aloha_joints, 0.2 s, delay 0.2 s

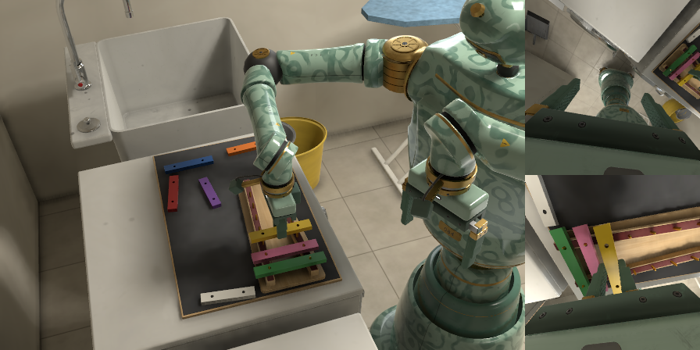R joints 93 52 -90 113 -129 106 52, 452 -229 80, 0 0 -100, -40 -92 0, 22. L joints 138 34 -100 105 163 -116 108, 416 133 328, 0 0 -100, 0 -100 0, 110. Torso joints 299. Base. Camera 996 492 1056, -43 -61 -67, -78 62 -6
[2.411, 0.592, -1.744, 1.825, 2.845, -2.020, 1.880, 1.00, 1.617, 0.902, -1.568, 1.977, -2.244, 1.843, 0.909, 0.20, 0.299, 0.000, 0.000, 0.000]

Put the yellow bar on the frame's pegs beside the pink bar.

[2.411, 0.592, -1.744, 1.825, 2.845, -2.020, 1.880, 1.00, 1.607, 0.899, -1.571, 1.967, -2.249, 1.832, 0.907, 0.00, 0.299, 0.000, 0.000, 0.001]
